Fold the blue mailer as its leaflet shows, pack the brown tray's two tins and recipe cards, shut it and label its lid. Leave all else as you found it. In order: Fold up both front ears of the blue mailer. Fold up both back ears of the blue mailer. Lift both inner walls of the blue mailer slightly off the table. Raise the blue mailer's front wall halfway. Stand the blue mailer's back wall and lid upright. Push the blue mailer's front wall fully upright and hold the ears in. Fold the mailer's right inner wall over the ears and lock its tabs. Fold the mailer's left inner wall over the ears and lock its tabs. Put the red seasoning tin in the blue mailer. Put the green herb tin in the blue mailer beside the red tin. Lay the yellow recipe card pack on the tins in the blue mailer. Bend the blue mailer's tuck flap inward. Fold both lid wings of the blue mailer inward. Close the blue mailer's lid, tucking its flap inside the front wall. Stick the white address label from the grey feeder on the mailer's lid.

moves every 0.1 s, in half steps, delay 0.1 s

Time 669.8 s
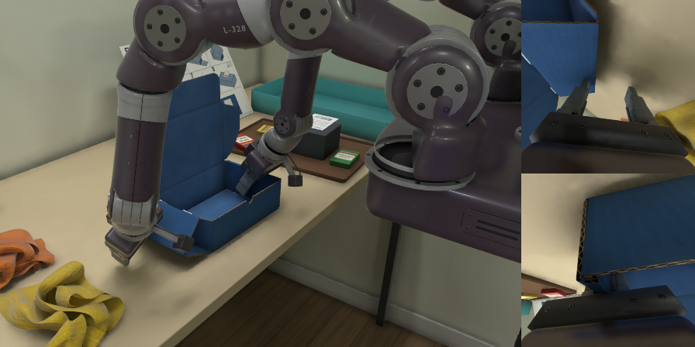C525 R497642523459585531442502419013e536526500 L447636458483573566449551431069e477528414

L532474544514500488500
L541478556519502485504
L549480567522502486500
L552478572519500488494
L542484559
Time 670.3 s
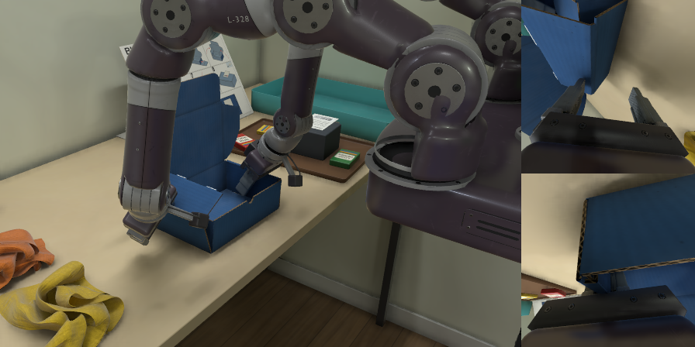C525 R497642523459585531442502419013e536526500 L456629470490564577456566439080e479526419

L530492541496502502490
L523500526489502508500
L518502522482500514493
L512506519475500518500
L508508511472500519500
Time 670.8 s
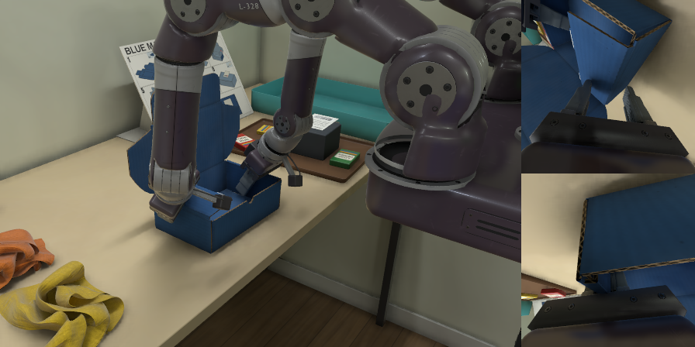C525 R497642523459585531442502419013e536526500 L464627481488566574454563437058e485522430

L505510504475500518500
L504514503481500515496
L503514501483500511500
L503514501483500511496
L501516502483500511500
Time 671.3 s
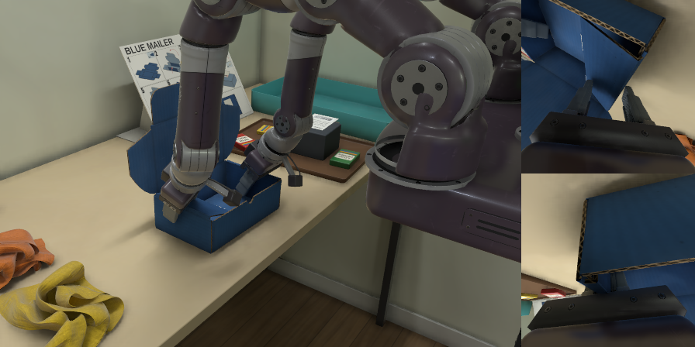C525 R497642523459585531442502419013e536526499 L465630483478577560446541427054e492519437

L501518502483500511496
L500518500483500511500
L500518500483502511496
L499516498483500511500
L500518500485500510496
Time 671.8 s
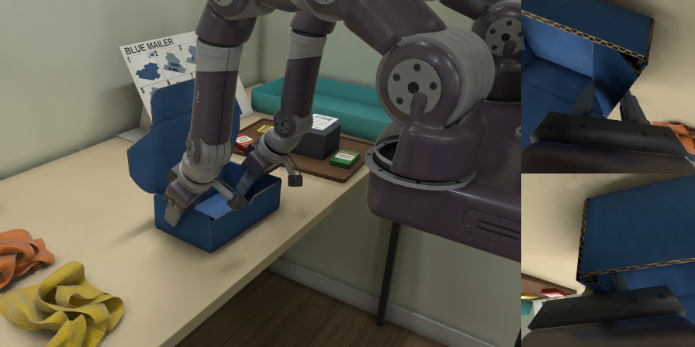C525 R497642523459585531442502419013e536526499 L465634482470582548443525422044e496520442

L500516500486500512500
L500516500486500512495
L499518498483500511500
L499518498483500511497
L500512500490500507500
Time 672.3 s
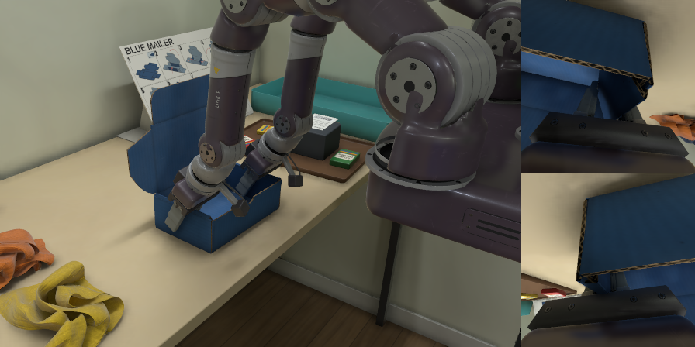C525 R497642523459585532442502419013e536526499 L465639482460585535441505419036e501523447

R500508500 L500508500496500502490
L498506496
L498504496500500500490
L496502493498500501490
L494500492496500502490
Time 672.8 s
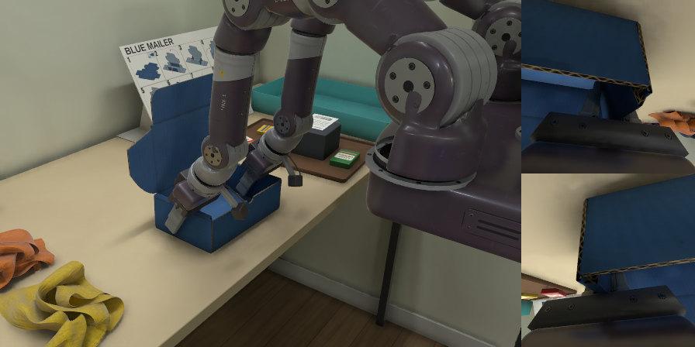C525 R497642523459585531442502419013e536526500 L464640481458585531441500419027e501524448

L494500492497500504490
L495498494496500505490
L496496493496498505490
L497498495496498505491
L496500497496500505492
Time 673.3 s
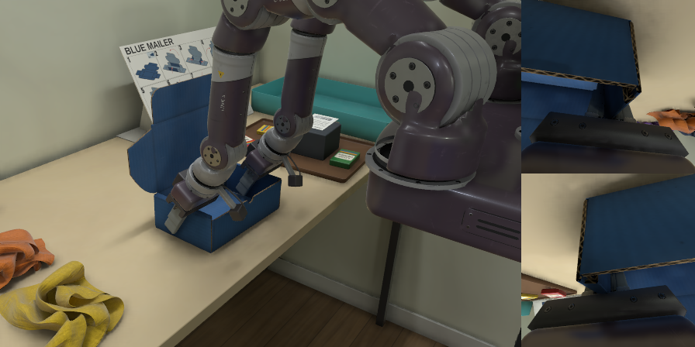C525 R497642523458585531442501419013e536526500 L463640479457585530441498420016e501524448

L496500497496500505496
L498502496
L498502496
L498504496
L498508496
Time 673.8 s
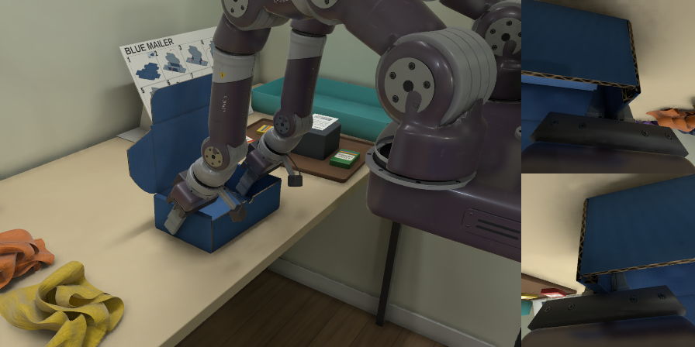C525 R497642523459585532442502419013e536526499 L463640479456585529441496420016e501525448

L498512496
L498516496
L497518495496500502500
L497520495
L498522496
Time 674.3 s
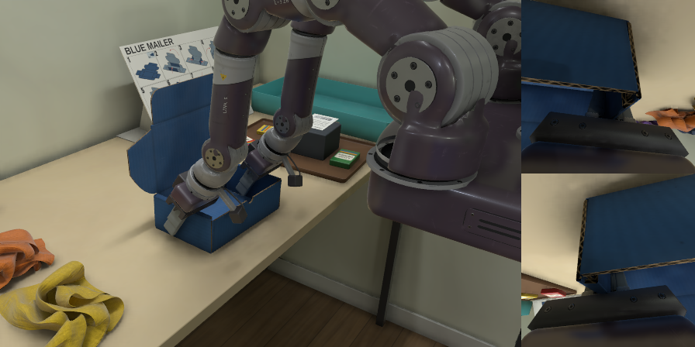C525 R497642523459585531442502419013e535526499 L462641479455585528441495419016e501526449

L498524496
L497526495
L497526495501502502510
L494526492500502504504
L493522490498502505500
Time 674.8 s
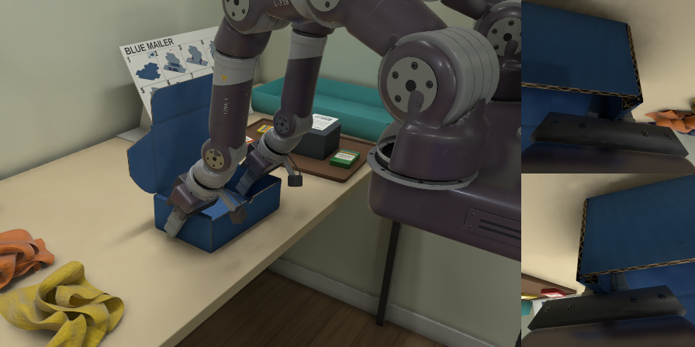C525 R497642523459585532442502419013e535526499 L462642479456586526442495419019e500526449

L491520491
hold
L493518495505502504500
L495516496
L495516496505502504500
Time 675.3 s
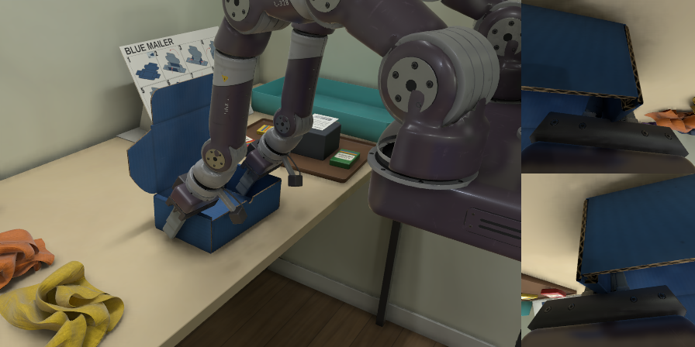C525 R497642523458585531442501419013e535526499 L462642478456586525441494419021e500526449

hold
hold
L498508496505502502500
L500500500507502501500
L501494502508502503500
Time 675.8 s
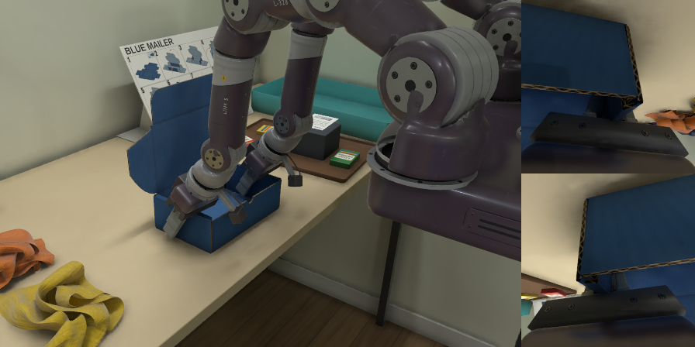C525 R497642523459585532442502419013e535526499 L463642478457586526441495419020e500526449

L503492501
L503494501505500502500
hold
hold
hold
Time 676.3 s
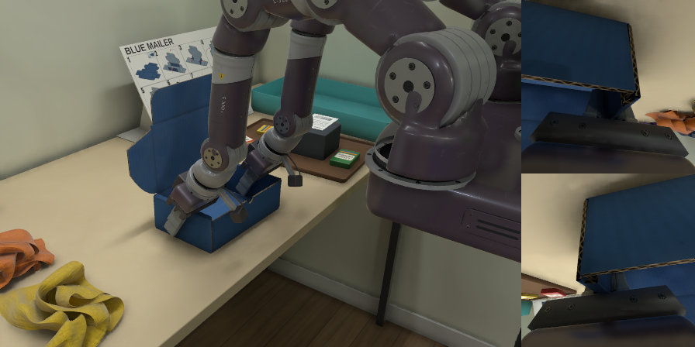C525 R497642523459585532442502419013e536526499 L463641479456585529441498419020e501525448

hold
L500498500500500500480
hold
hold
hold
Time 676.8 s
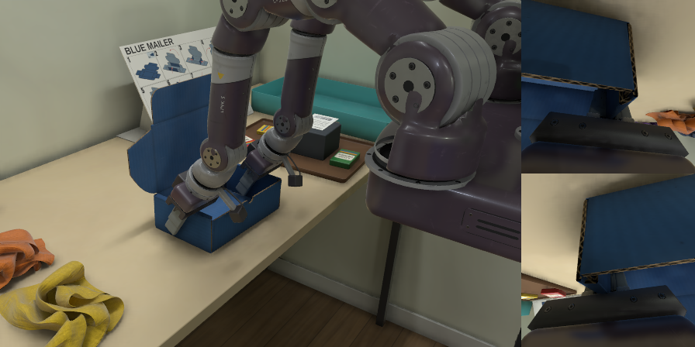C525 R497642523458585531442502419013e536526499 L463641479457585530441499419013e501525448

hold
L500498500496500502500
L499498498495500503500
hold
hold
hold
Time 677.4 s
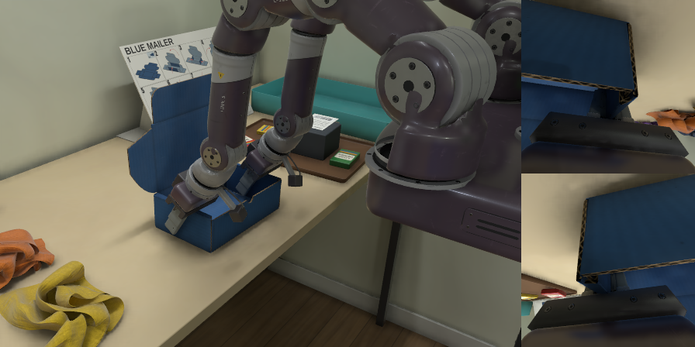C525 R497642523458585531442501419013e536526500 L463640479456585530441498419013e501525448

L501500497
L501500497496500502505
L500500500495500503500
L500502500
L500504500496500505500
L499508498
L499510498496500502505
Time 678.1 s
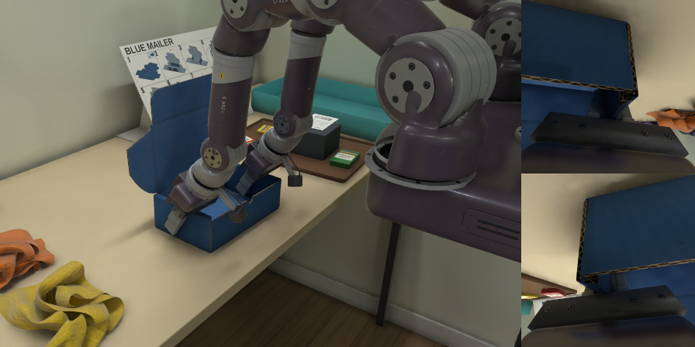C525 R497642523459585532442502419013e536526499 L463641479456585529441496420014e501525448

L499514498
L499518498
L501522497
L500524496
L498526496
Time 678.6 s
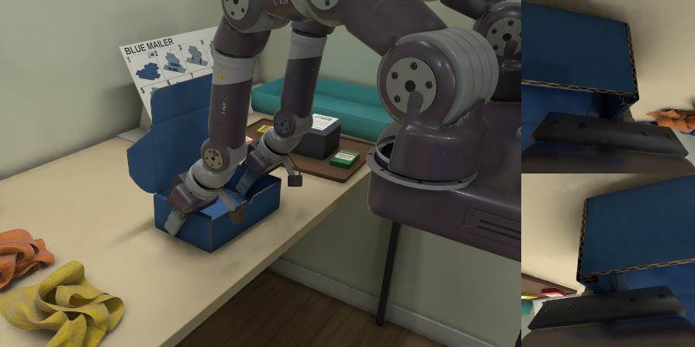C525 R497642523459585532442502419013e535526499 L462641479456585528441496420015e501526448

L498526496
L498524496497500504505
hold
L497522495498500505510
L494520489497500506505
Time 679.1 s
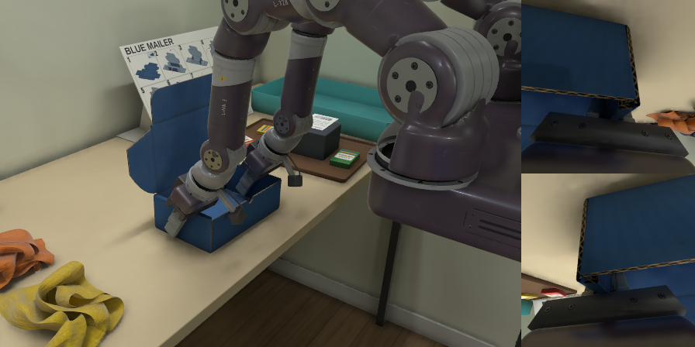C525 R497642523459585532442502419013e535526499 L463642479456586528440496420015e500526449

L492520489
hold
L495516494
L498514496504500503500
L499514498
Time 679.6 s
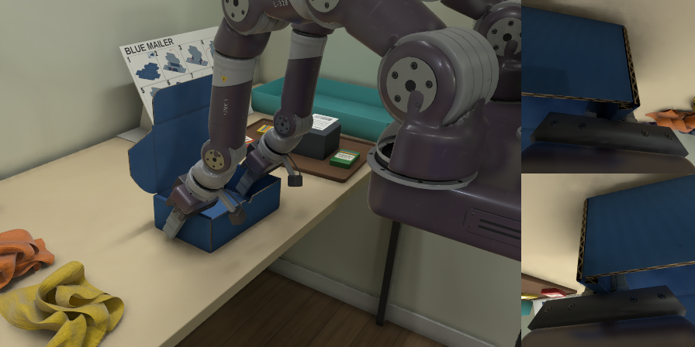C525 R497642523459585532442502419013e535526499 L462642478456586525441493420020e500526449

hold
L497512499505502504500
hold
L498514496
L498514496
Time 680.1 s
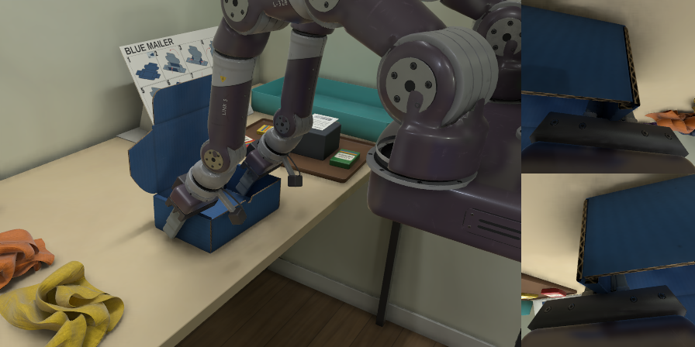C525 R497642523459585532442502419013e535526499 L462642478456586526441494420020e500526449

R500502500504500503513 L499506498504500503506
R499492503502502504500 L502494504505500502500
R509472495501504506503 L515470499509502504504
R525442482506502511500 L533436485515502508500
R538422473508500511500 L542412473516500510500
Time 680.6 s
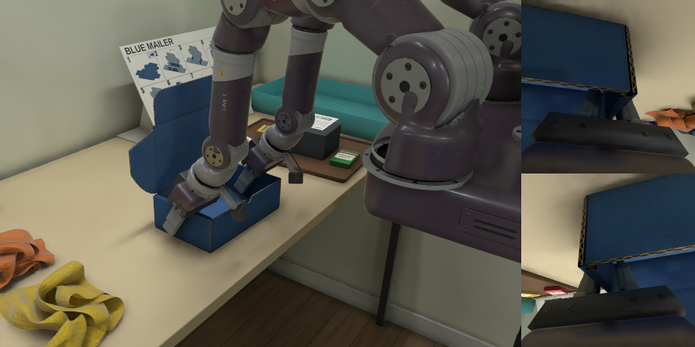C525 R498638523457584533440500420030e536523499 L464638478456584530440497420030e501524448

R538416473508500511500 L541408467512500510500
R538422491507500510513 L519424454507500510503
R544436520506500508500 L487448428505498506500
R555450548508500507515 L467470407505498504500
R562458567508500507500 L458480394503498505500
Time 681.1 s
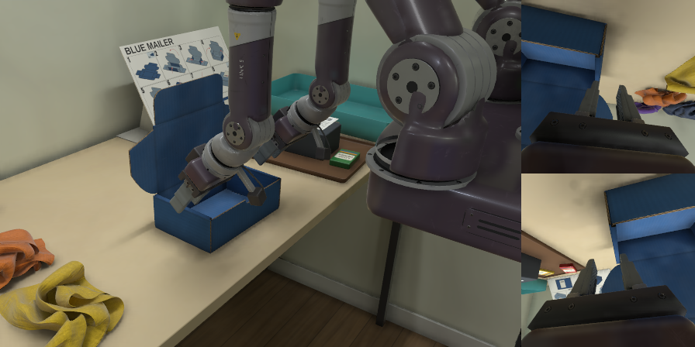C525 R509618522449577538441500420055e544506496 L468619464450578537441500419033e505506439

R570462576507500510515 L457480389504498507500
R573462579507502510500 L460480385504498507500
R557470561505502506500 L459480388504496507503
R529486530 L457480387503496505500
L453480389503498505500
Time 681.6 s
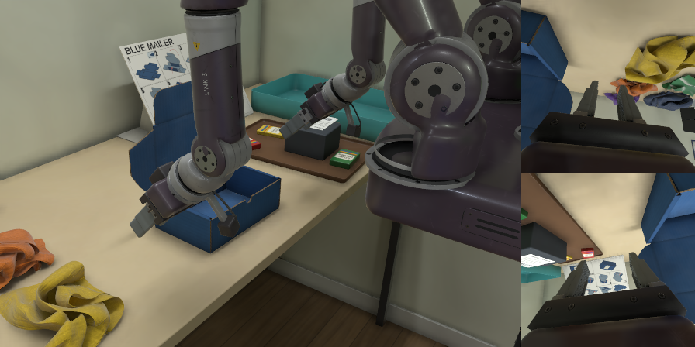C525 R525610539444572541440500420073e560499512 L456614435445574539442500419036e494502413

L452482387503498505500
L455482388504496507500
L457480387504496507500
L459480388503496505500
L457480389503498505500
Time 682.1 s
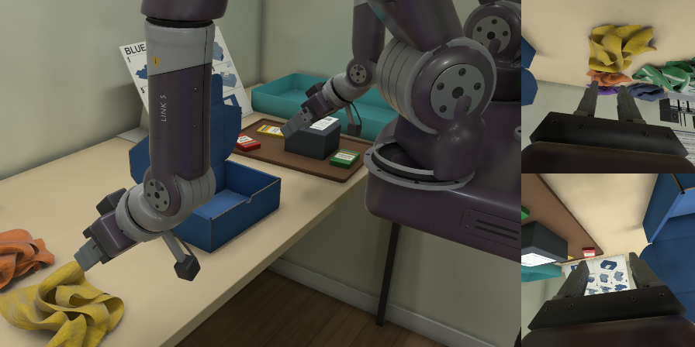C525 R525609539444572542440500420073e560499513 L444609405440569541443500418036e491501385

L469484415502498504500
L485492458
L498496492
hold
L504498503
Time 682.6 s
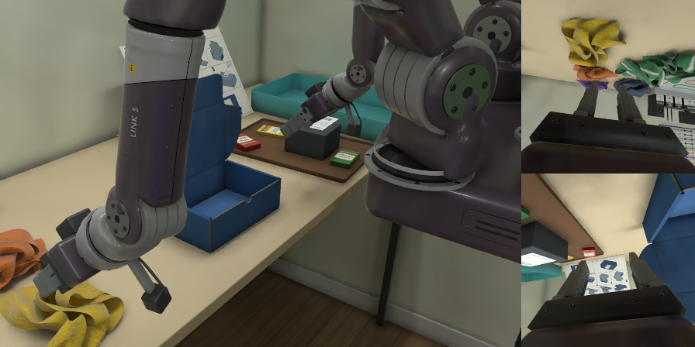C525 R525609539445572542440501420073e560499513 L438606390439567541444500417036e492501373

hold
hold
R505498502
hold
hold
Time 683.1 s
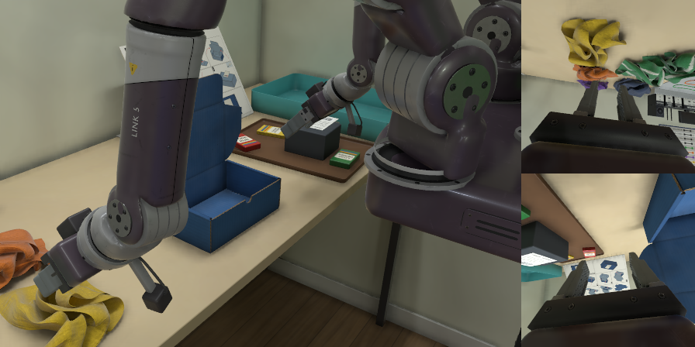C525 R525609539445572542440501420073e560499513 L438606390439568541444500417036e492501373

hold
B501498500
B506490498
B513478497
L505498509 B519466495
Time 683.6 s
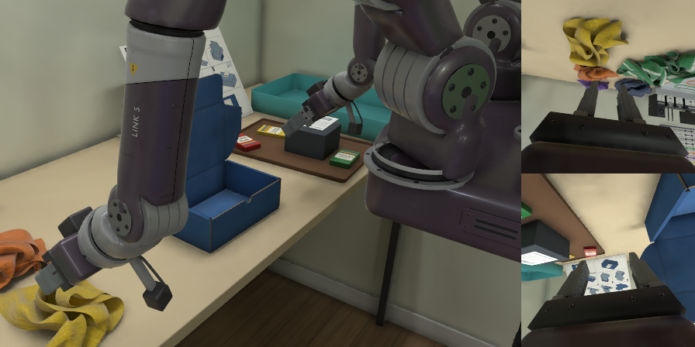C525 R526609542445572543440501420073e561499515 L438607393439567541444500417036e492501375

B524457494
R503504510 B528450493
B530447492
B531446492
B529449492
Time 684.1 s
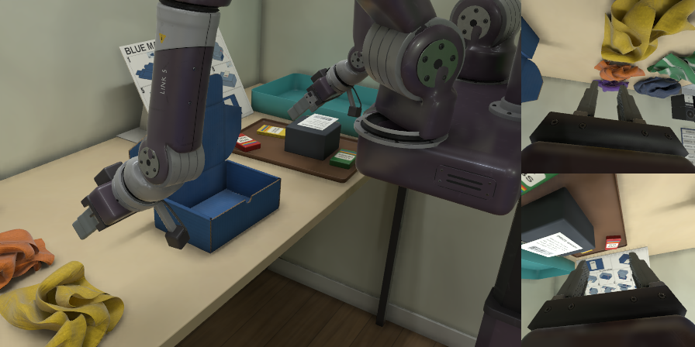C525 R531610570446572543438500422073e565499542 L440606423440568542442499418036e493501404

B525455493
L502496496501500502500 B521464495
B515475497
B508487498
hold
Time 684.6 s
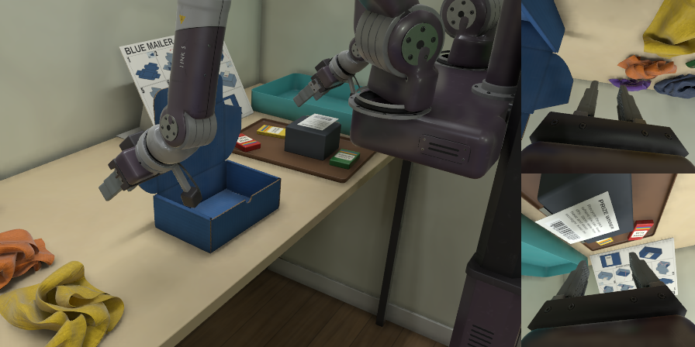C525 R536610598446572544436500423073e570499568 L442606453440567543440499420036e495501431

hold
hold
hold
hold
hold
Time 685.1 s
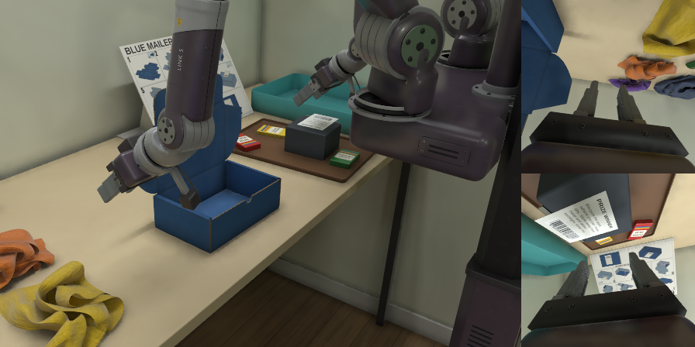C525 R535609597447572545436501423073e570499569 L441606452440567544440500420036e494501432

hold
hold
R502498499
R495502503497500499500
R482512508494500497500
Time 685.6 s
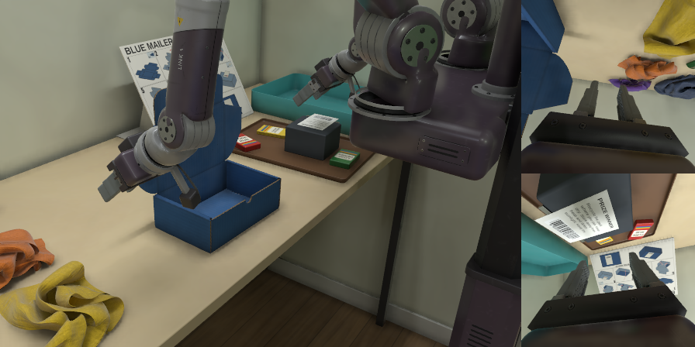C525 R535610597447572544436500423073e570499569 L441606452440567544440499420036e494501432

R465522511487502494500
R448528514481504491500
R435532515476504486500
R425532514474506483500
R420528510473508479500
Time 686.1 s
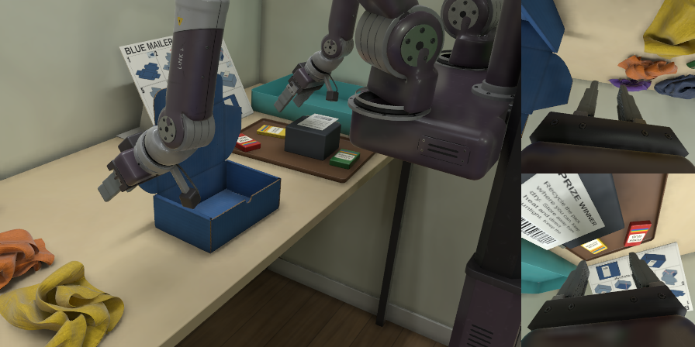C525 R522617601455583534434494425073e564502569 L441606452440567544440499420036e494501432

R420522503475510478500 L503498501
R424514496474512476500
R433504489477512476500
R444496484481512476500
R458492480487510478500
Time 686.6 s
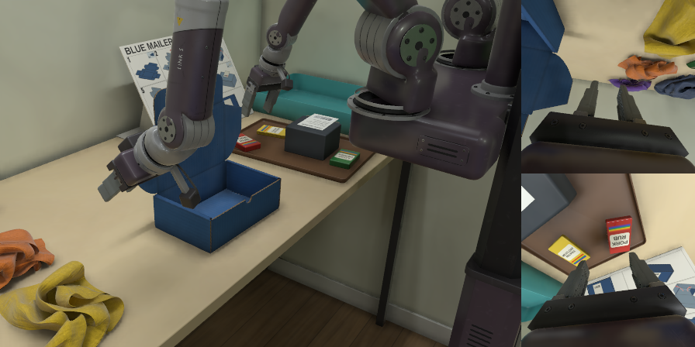C525 R501622601478596517425494434073e551511568 L441606452440567544440499420036e494501432

R470490481490508483500
R481490483493508488500
R490492492496506493500
R498496497498502497500
hold
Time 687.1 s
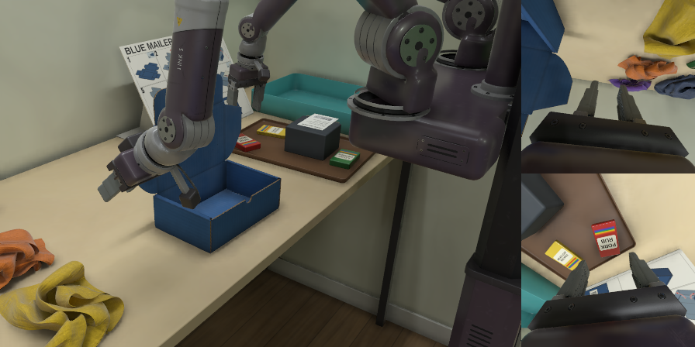C525 R494620597492599512420500440073e545517565 L441606452440567544440499420036e495501432

hold
R504530500501498502500
R506562499
R507572500498498501500
R505566501
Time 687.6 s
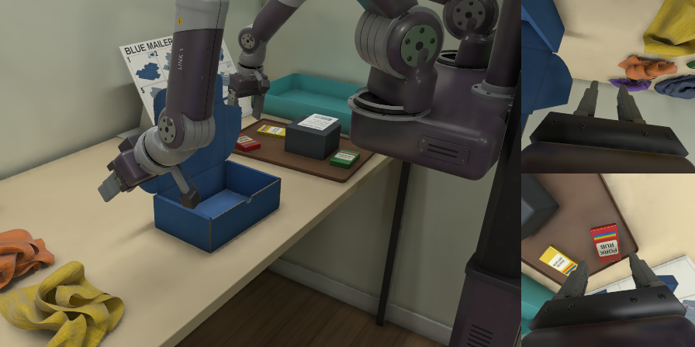C525 R495628597492599511420500439073e544523566 L441606452440567544440499420036e494501432

R503558501
R502550499
R503540498
R504530500
R503516501
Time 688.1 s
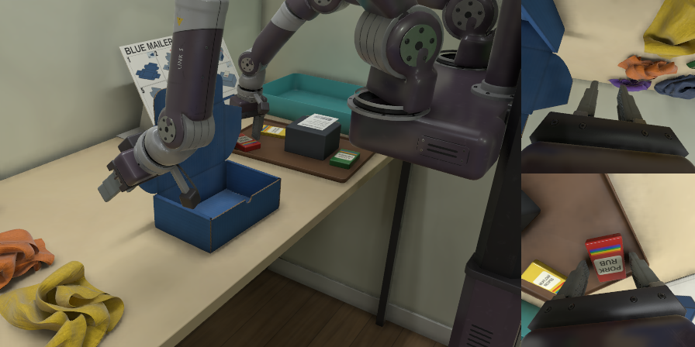C525 R495642597492599510421500439073e543536567 L441606452440567544440499420036e495501432

R503504501501500502500
hold
R503498501500500500475
R502498499
hold
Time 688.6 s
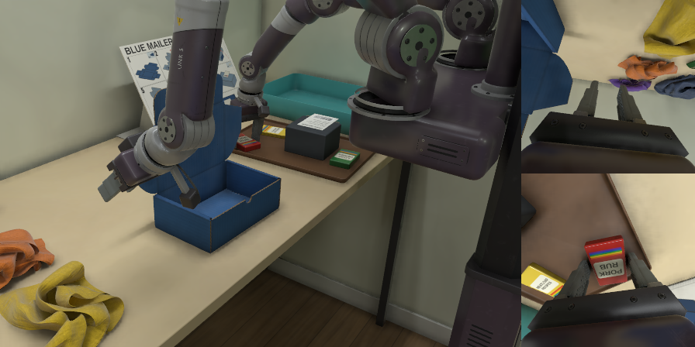C525 R495644597491599511421500439056e543538567 L441606452440567544440499420036e494501432

R502498499
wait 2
R503494501
R503474501
R503448501
R503432501
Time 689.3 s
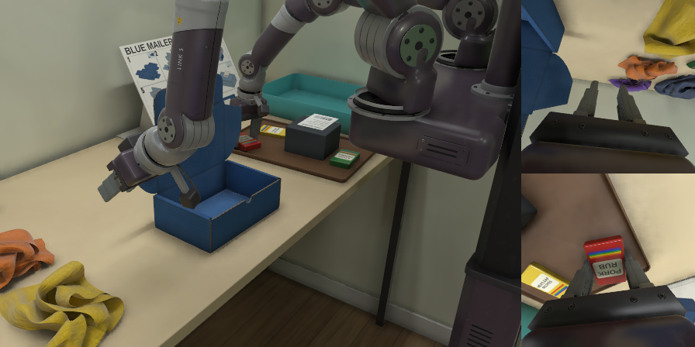C525 R495642597491599511421500439055e543536567 L441606452440567544440499420036e494501432

R502424499500500500500
R502418499
R503420501
R503448501
R503480501
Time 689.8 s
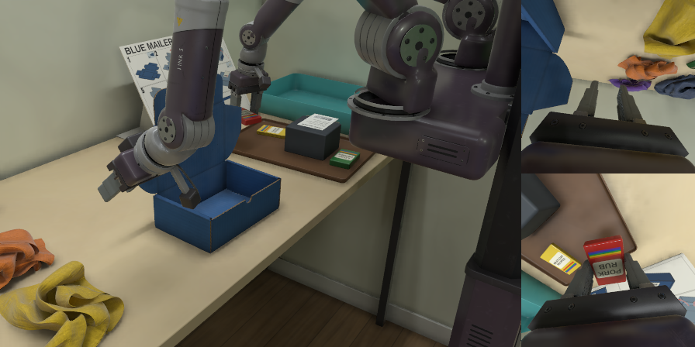C525 R494622597491599511421499439055e545519565 L441606452440567544440499420036e494501432

hold
R503498501
R507498491500498500500
R524496451499492498500
R542494406495486496500
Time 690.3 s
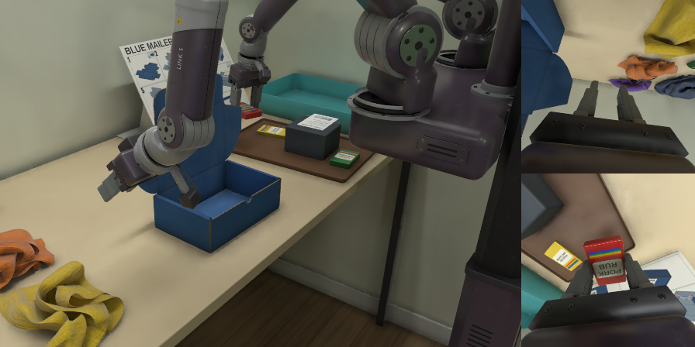C525 R495620596491599511421500439055e545517565 L441606452440567544440499420036e494501432

R552492383494482494500
R553494378494482494500
R553496381493482492500
R551496382491480493500
R539496382491480493500
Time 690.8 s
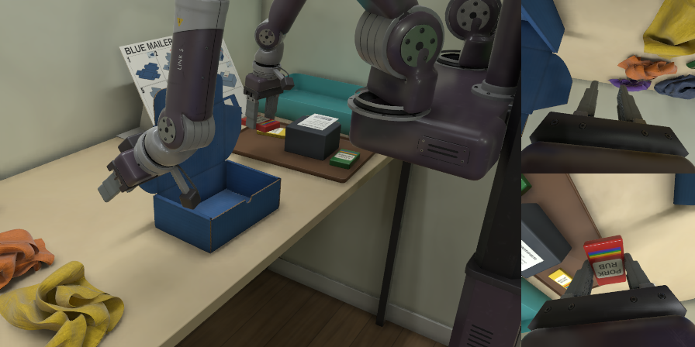C525 R507619567494600507431501427055e547504551 L441606452440567544440500420036e494501432

R525496381494482494500
R499496384496490498500
R473496388499496503500
R450498392500498504500
R433498393501500506500
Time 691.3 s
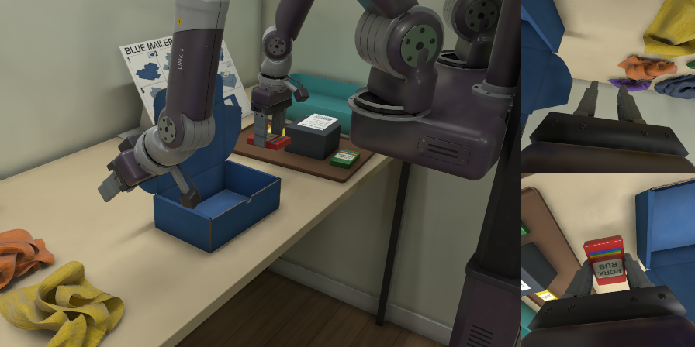C525 R510618537496600503441501419055e546501533 L441606452440567544440499420036e494501432

R428498394501500506500
R428498394501500506500
R428498394501500506500
R429498396501500506500
R433504402502500508500
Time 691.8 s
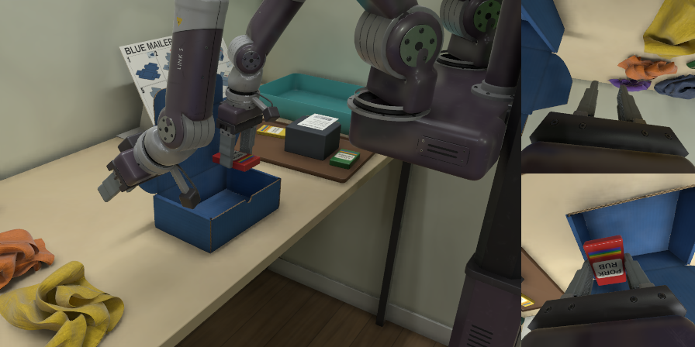C525 R490619509492600506441501419055e541510515 L441606452440567544440499420036e494501432

R440516414502500508500
R461544442
R481570472
R495586491
R502588499
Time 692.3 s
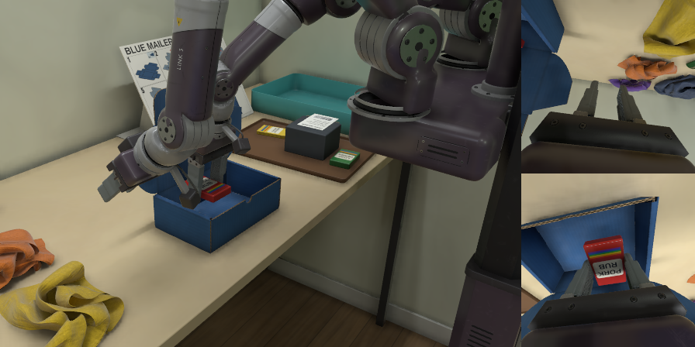C525 R477628490489599509441501419055e537530504 L441606452440567544440499420036e495501432

R503570501
R503546501499500503511
R503520501
R503506501
hold
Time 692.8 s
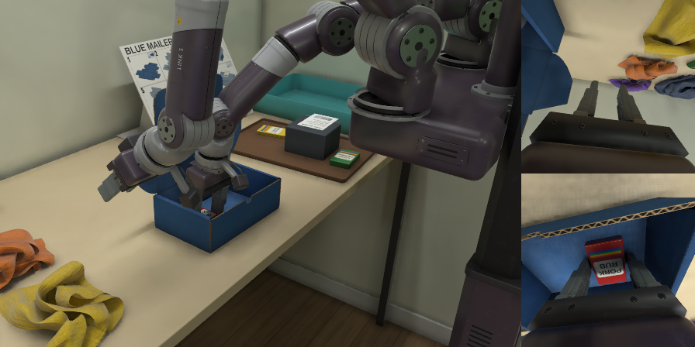C525 R477644490488599508441500419066e536545503 L441606452440567544440499420036e495501432

hold
hold
R503490501
R503454501
R503414501
